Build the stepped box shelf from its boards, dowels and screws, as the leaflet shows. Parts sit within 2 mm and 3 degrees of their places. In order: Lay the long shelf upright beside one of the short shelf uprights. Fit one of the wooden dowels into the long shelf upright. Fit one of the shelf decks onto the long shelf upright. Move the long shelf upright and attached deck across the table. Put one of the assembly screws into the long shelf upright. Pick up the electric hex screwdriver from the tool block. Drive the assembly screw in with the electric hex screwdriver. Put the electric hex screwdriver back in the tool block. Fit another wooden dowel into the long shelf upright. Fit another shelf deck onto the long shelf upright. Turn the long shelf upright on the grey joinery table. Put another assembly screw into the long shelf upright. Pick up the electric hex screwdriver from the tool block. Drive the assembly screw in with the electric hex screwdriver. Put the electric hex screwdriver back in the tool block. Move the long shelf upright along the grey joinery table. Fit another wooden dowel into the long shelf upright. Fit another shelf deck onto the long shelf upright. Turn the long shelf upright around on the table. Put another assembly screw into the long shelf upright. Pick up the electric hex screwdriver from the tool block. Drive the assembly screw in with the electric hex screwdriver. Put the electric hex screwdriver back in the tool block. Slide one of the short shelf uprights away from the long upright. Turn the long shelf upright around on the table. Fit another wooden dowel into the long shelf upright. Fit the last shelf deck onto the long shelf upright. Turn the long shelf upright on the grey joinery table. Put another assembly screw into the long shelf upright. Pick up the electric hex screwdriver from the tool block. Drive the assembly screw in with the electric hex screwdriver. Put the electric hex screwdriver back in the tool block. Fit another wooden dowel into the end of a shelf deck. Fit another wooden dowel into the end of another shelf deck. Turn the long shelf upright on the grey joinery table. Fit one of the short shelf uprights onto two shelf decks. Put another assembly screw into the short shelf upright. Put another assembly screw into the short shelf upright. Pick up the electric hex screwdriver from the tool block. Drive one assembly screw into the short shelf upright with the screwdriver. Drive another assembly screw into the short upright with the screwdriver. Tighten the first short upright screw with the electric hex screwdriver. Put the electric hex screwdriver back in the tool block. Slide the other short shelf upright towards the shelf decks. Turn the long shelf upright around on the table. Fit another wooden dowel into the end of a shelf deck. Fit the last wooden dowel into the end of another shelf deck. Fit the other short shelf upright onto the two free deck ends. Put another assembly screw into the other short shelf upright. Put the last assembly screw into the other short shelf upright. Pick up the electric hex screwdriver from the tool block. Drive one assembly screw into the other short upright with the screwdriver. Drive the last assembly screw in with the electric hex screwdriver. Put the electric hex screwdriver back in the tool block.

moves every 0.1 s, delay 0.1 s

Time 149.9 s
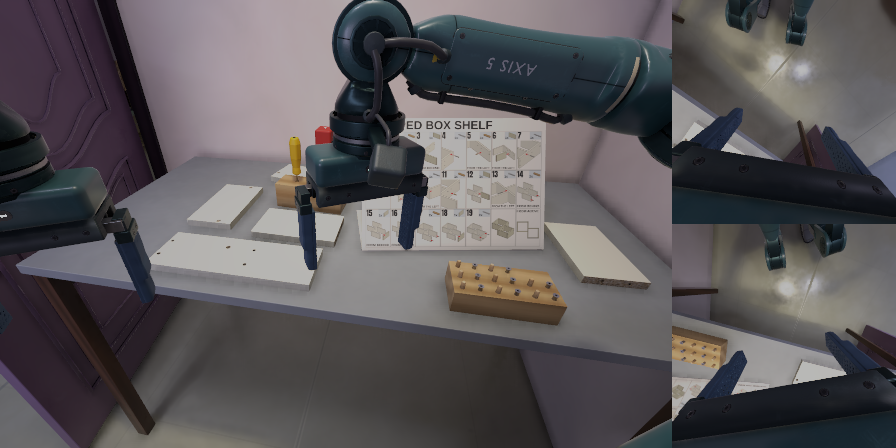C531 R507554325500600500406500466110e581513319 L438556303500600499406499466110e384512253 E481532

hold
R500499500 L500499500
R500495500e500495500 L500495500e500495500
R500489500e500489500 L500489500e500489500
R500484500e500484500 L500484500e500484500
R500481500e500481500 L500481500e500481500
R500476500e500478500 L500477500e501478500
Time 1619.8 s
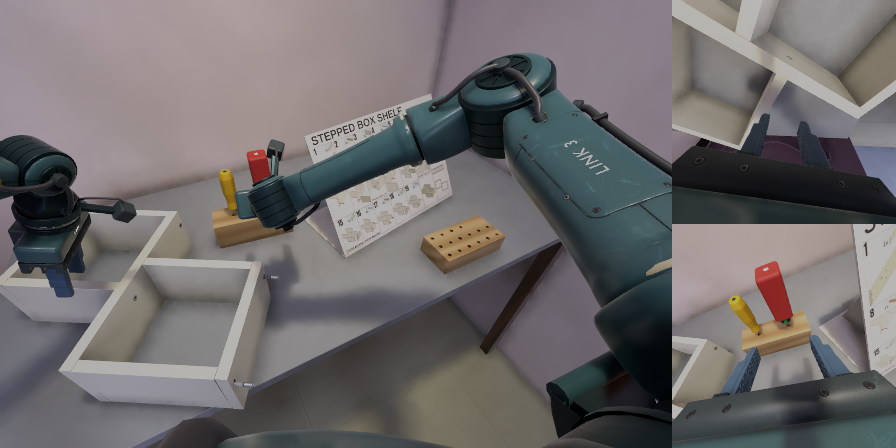C541 R463597380473558577595505530070e545530334 L392602329470595492524500403040e390524265 E478542

R502501502
hold
hold
hold
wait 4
R495505513e492503500
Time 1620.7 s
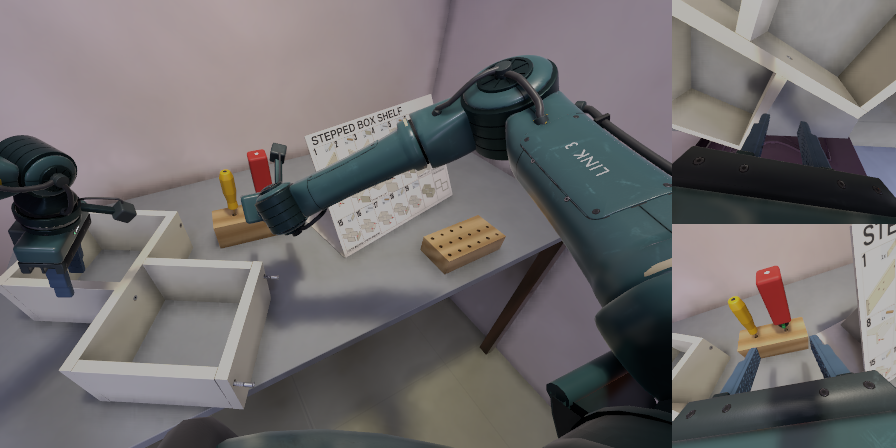C541 R465597381472553580594499534070e547531334 L392602329470595492524500403040e390524265 E478542

R490510526e487507499
R487514534e481515499
R485515537500499501500e480518498
R486510536501499501500e478514497
R489508531
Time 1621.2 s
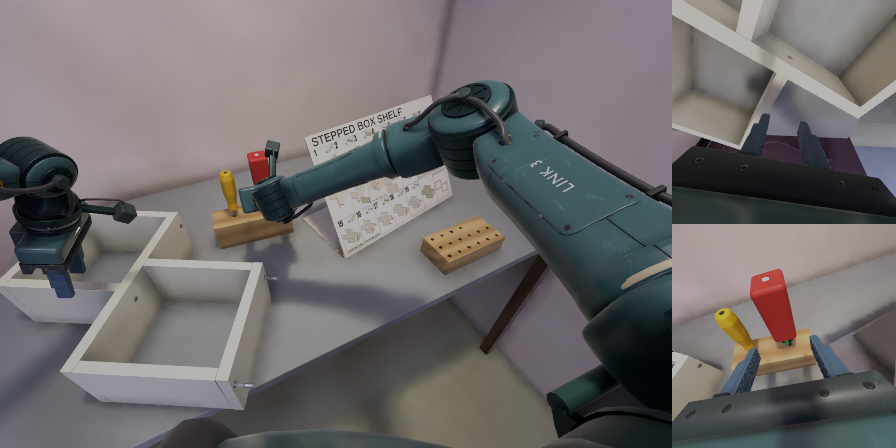C541 R459603397471553580594500534070e539536333 L392602329470595492524500403040e390524265 E478542

R489503528
R491501526
R492500524
R493499522
R495500513
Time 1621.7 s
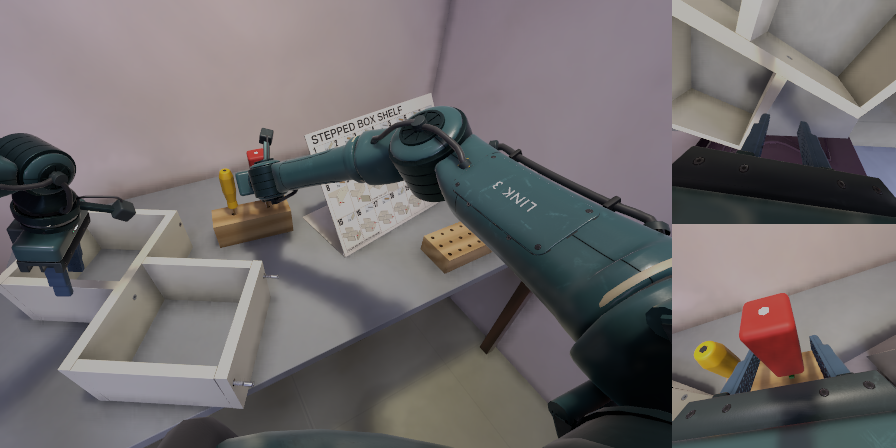C541 R454604410471553580594500535070e528543330 L392601329470595492524500403040e390524265 E478542

hold
R500500500
hold
R500500500500500500460
R500500500500500500460
R500500500500500500460
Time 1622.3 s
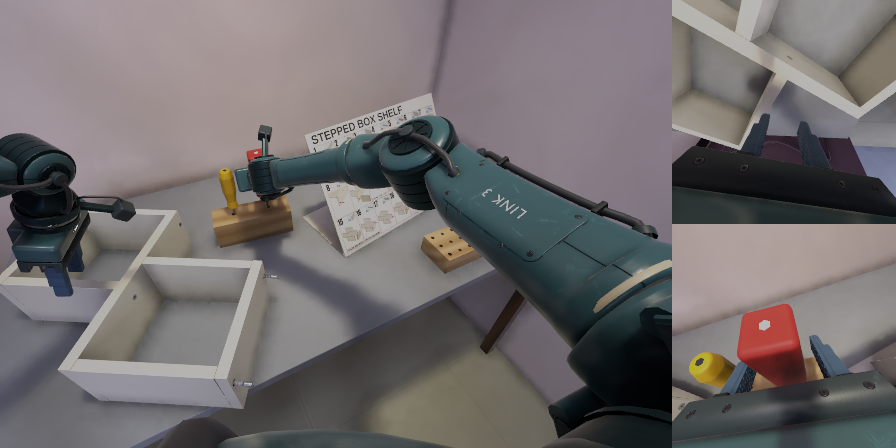C541 R452603413470553580594500535067e525545329 L392601329470595492524500403040e390524265 E478542

R500500500500500500460
R500500500500500500460
R500500500500500500490
R500500500500500500490
R500500500500500500490
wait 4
R500487500
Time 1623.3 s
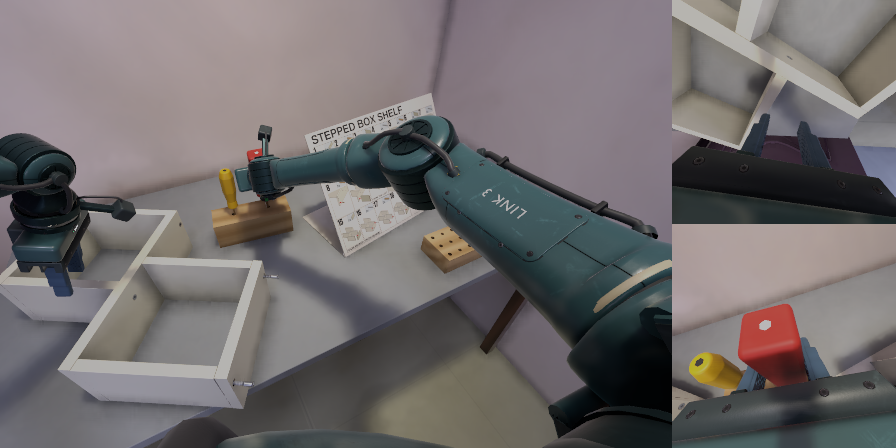C541 R452603413471553580594500535042e525545329 L392601329470595492524500403040e390524265 E478542

R500475500
R500466500
R501465500e507476503 Le500500501
R501466498e508475502
R502469492e510477503
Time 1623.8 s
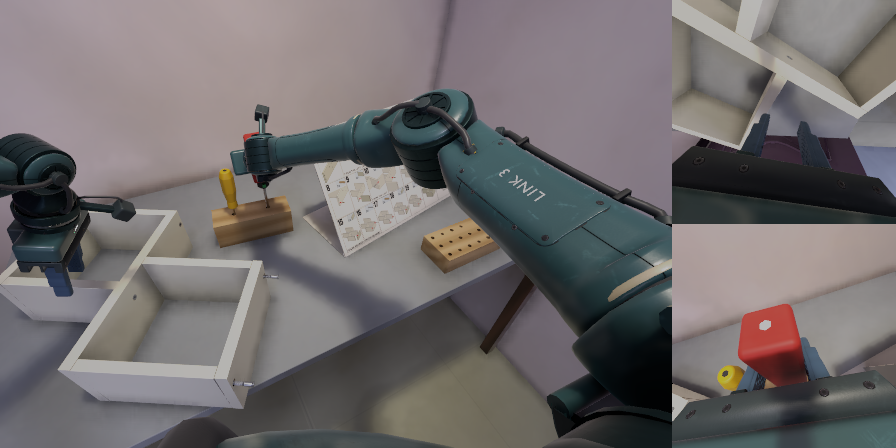C541 R453592413471553580594500535042e528537330 L392601329470595492524499403040e390524265 E478542

R501477475e515475502
R497482458
R489484448500499500500
R480482445
R475482444e488481493
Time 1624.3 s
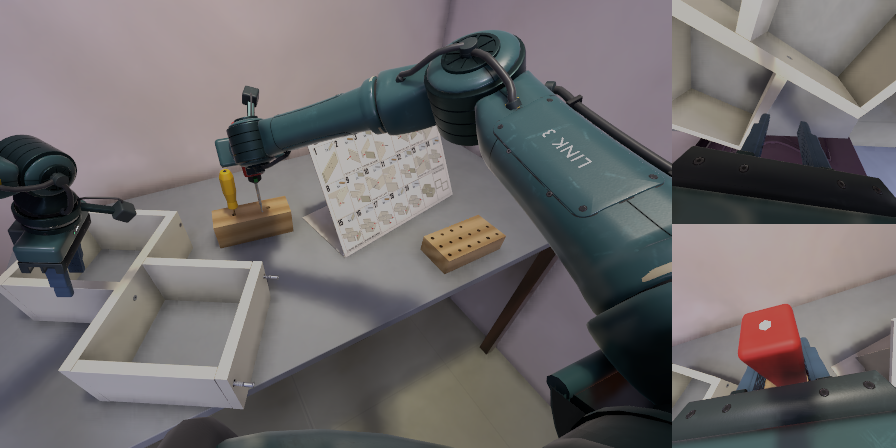C541 R451580397470553580594500535042e535524331 L392602329470595492524499403040e390524265 E478542

R474482444500499500500e484480491
R475482445e481482490
R477482447500499499500
R480485456
R485490468499499500500
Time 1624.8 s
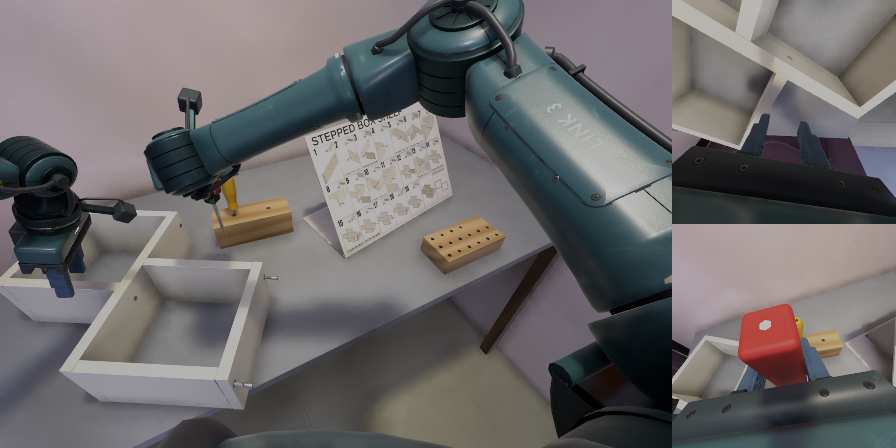C541 R439571367469553579593499537042e527515326 L392602329470595492524499403040e390524265 E478542

R492495483
R497497494
hold
hold
hold
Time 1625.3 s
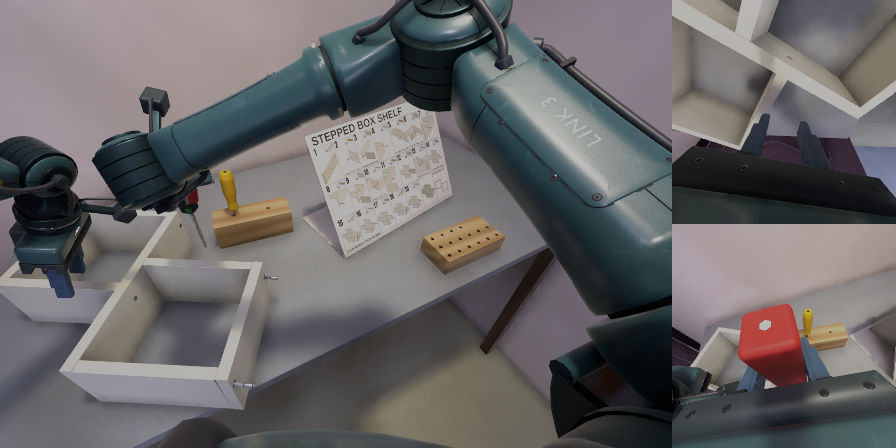C541 R435568358468554578593500538042e523514324 L392602329470595492524499403040e390524265 E478542

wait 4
R507503493492502503500
R515507485483504506500
R522509479475507509500
R525511475471509510500e532504510
R525511472469510510500
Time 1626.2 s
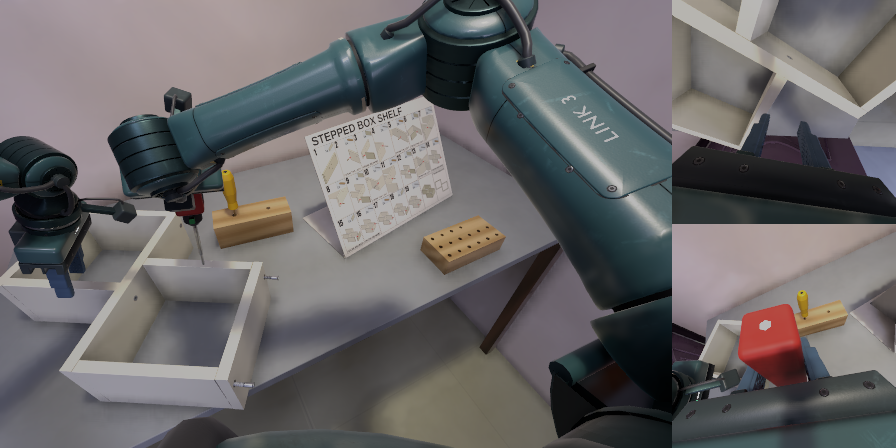C541 R439570354468564570594511533042e531515328 L392602329470595492524499403040e390524265 E478542

R525510471468512509500
R526510472468513508500
R526510471469514507500 L502499499499501500500
R526510471469515506500 L511493492496507501500
R526510471469516505500 L521486484493514501500
